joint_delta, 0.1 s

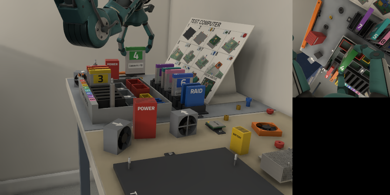R joints -48 20 102 37 -79 135, 349 421 171, 7 28 -96, 14 -95 -26, 123, tips 0 -116 131, 41 24 154, -40 23 154. Torso joints 741. Base. Camera 161 -608 331, 22 92 -32, 98 -22 3

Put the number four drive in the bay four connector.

R525428613514452508485t500500501i481489496m519489495 B500500500
